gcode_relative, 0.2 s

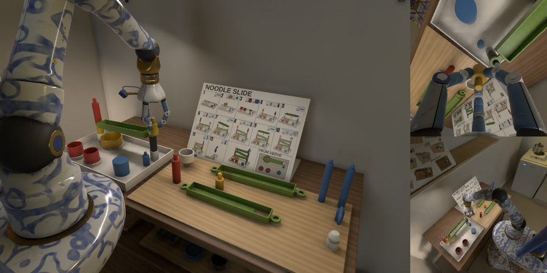R 504 101 176, -1 1 -100, 99 16 -1, 22, tips 0 -19 146, 16 9 146, -17 9 146. Base. Camera -151 -484 554, 78 45 -44, 50 -87 0

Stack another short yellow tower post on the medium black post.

G91 G1 X7.7 Y16.0 Z6.8 A0.0 B0.0 C0.0 S6.7
